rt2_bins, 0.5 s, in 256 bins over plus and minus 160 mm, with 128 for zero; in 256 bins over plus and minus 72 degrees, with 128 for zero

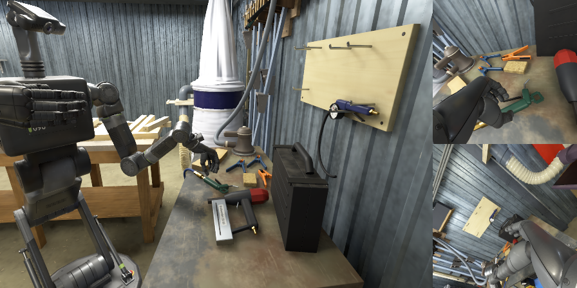R 466 -71 460, -26 97 -3, 96 25 -14, 96, tips 15 -12 123, 21 106 124, 4 106 125, -13 107 122, -28 104 102. L 429 453 71, 24 -5 -97, -19 -98 0, 28, tips 15 -25 124, 21 -68 125, 4 -69 125, -12 -70 122, -28 -72 109. Camera 1043 -242 522, -61 72 -33, 76 64 0

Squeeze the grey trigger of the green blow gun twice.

0 128 128 128 128 128 128 0 128 128 128 128 128 128 128 128 128 128 128 128 128 128 128 128 128 116 128 128 128 176 128 128 128 128 128 128 128 128 128 128 128 128 128 129 128
